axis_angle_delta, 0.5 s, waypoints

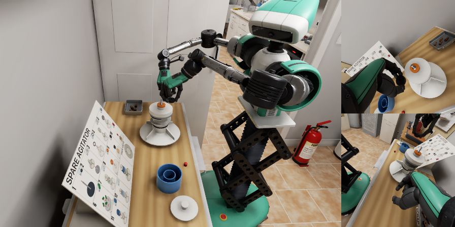R 450 -190 138, -21 4 -98, 17 99 0, 8, tips 15 30 124, 15 63 125, 6 43 74, -10 40 66, -22 39 60. L 471 73 258, 0 1 -100, -100 -1 0, 24, tips 15 -24 124, 24 -63 126, 6 -63 125, -10 -43 56, -22 -42 51. Base. Camera 570 923 751, -10 -83 -56, -99 8 6

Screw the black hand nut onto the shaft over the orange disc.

right position: 0.0 0.0 0.0; rotation: -0.21 -0.20 -0.96 0.5; gripper: 0.8; thumb: 0.0 0.0 0.0; index: -0.1 0.0 0.0; middle: 0.0 0.0 0.0; ring: 0.0 0.0 0.0; little: 0.0 0.0 0.0
left position: 4.0 -5.0 -1.3; rotation: -0.52 -0.85 0.07 0.4; gripper: 0.9; thumb: 0.2 -1.5 -0.3; index: -0.2 0.9 -0.3; middle: 0.0 0.5 -0.2; ring: 0.0 0.0 0.0; little: 0.0 0.0 0.0
base: 0.0 0.1 0.0
